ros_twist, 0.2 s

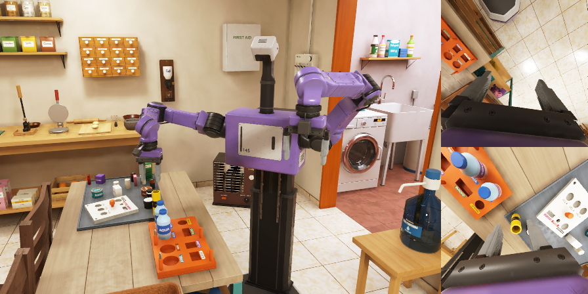R 446 -345 1033, 1 1 -100, 32 -95 0, 52. L 519 273 1231, 0 0 -100, 0 100 0, 94. Base. Camera 1445 457 1534, -86 -42 -29, -44 90 0

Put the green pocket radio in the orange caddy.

right_twist: {linear: {x: -0.150, y: -0.183, z: 0.000}, angular: {x: -0.03, y: -0.01, z: -0.50}}
right_gripper: {position: 0.049}
left_twist: {linear: {x: 0.000, y: 0.000, z: 0.000}, angular: {x: 0.00, y: 0.00, z: 0.00}}
left_gripper: {position: 0.094}
cmd_vel: {linear: {x: 0.000, y: 0.000}, angular: {z: 0.00}}
